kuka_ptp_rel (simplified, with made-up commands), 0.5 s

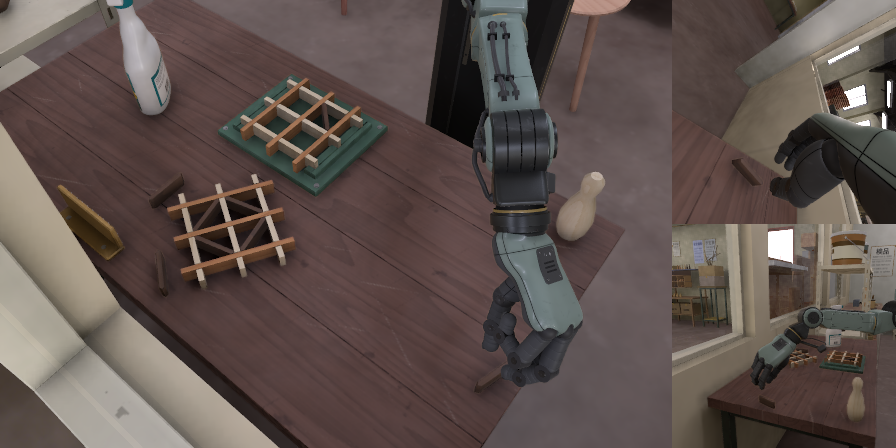R joints -26 15 82 9 -50 -49, 652 302 88, 43 -14 -89, 43 90 6, 22, tips 20 36 149, 31 76 150, 8 77 150, -14 48 80. Torso joints 719. Base. Camera 1017 296 777, -50 -33 -80, -53 85 -2

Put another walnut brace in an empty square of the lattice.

PTP_REL {A1 0.26, A2 1.16, A3 -6.31, A4 1.03, A5 5.02, A6 -1.48}
GRIP(21.8)
